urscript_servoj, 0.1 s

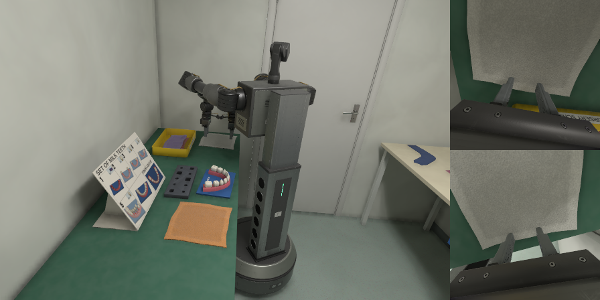R joints 93 -8 -116 91 -64 2 132, 445 34 848, 0 0 -100, 85 -53 0, 45. L joints 97 19 -126 91 -56 6 39, 545 194 848, 0 0 -100, -84 54 0, 45. Torso joints 744. Base. Camera -1178 841 1588, 82 -38 -43, -40 -91 6
servoj([1.6237, -0.1480, -2.0186, 1.5941, -1.1180, 0.0391, 2.3035]) # right
rq_move(151) # right
servoj([1.6989, 0.3385, -2.1956, 1.5966, -0.9832, 0.1120, 0.6855]) # left
rq_move(150) # left
set_torso([0.744])
set_base([0.000, 0.000, 0.0000])

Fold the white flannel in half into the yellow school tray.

servoj([1.5902, -0.1543, -2.0437, 1.5660, -1.0976, 0.0163, 2.2852]) # right
servoj([1.6608, 0.3313, -2.2001, 1.5671, -0.9672, 0.0904, 0.6697]) # left
set_torso([0.741])
set_base([0.000, 0.000, 0.0001])
